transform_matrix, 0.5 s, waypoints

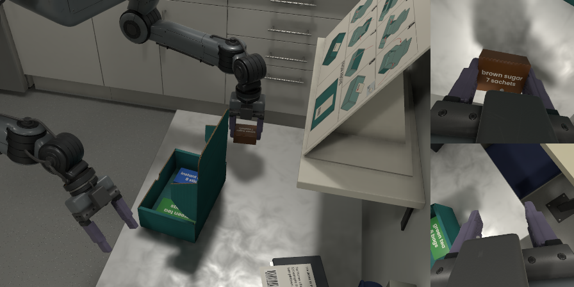R 327 -275 157, 64 0 -77, 0 -100 0, 66. L 306 233 80, 4 -6 -100, -87 -49 -1, 65. Base. Camera 857 -643 990, -44 59 -68, 79 61 1
right matrix: 0.766 0.000 0.643 0.327 0.000 -1.000 0.000 -0.275 0.643 0.000 -0.766 0.157; gripper: 0.066
left matrix: 0.488 -0.872 0.042 0.306 -0.870 -0.490 -0.057 0.233 0.070 -0.009 -0.997 0.080; gripper: 0.065
base: 0.000 0.000 0.000

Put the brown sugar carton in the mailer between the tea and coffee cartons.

right matrix: 0.769 0.002 0.639 0.327 0.003 -1.000 0.000 -0.274 0.639 0.002 -0.769 0.157
left matrix: 0.349 -0.937 0.031 0.197 -0.934 -0.350 -0.065 0.162 0.071 -0.006 -0.997 0.100; gripper: 0.063
